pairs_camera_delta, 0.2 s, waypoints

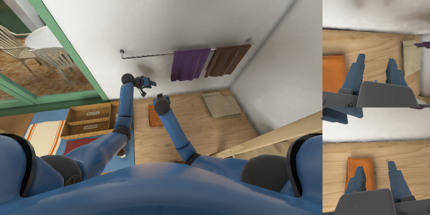R 2 -61 749, -1 -26 96, 96 -28 -7, 40. L -67 -167 829, 57 -3 82, 79 -23 -56, 39. Base. Head 0 58. Camera 1698, 0 -53 -85

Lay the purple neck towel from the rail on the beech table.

R: position x=+39 y=-7 z=-1 rotation rx=+1.5 ry=-4.3 rz=-0.3 grip=+4 | L: position x=+6 y=+6 z=-5 rotation rx=+2.5 ry=-0.1 rz=-2.9 grip=+3 | base forward=+0 left=+0 turn_left=+0.0
